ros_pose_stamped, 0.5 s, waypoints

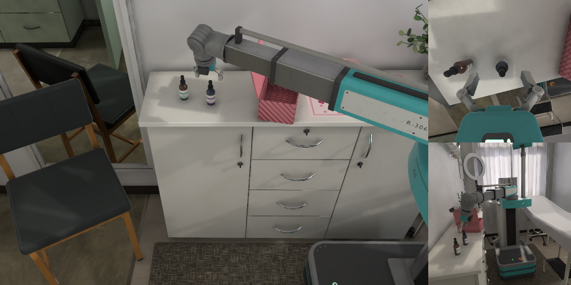R 676 -484 110, -8 -32 -94, -97 25 0, 70. Camera 619 618 890, 3 -71 -71, -100 -2 -2
pose: {position: {x: 0.6758, y: -0.4842, z: 0.1099}, orientation: {x: 0.604, y: -0.779, z: 0.105, w: 0.134}}
gripper: {position: 0.0698}

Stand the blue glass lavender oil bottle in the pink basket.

pose: {position: {x: 0.6760, y: -0.4842, z: 0.0482}, orientation: {x: 0.604, y: -0.779, z: 0.105, w: 0.134}}
gripper: {position: 0.0700}
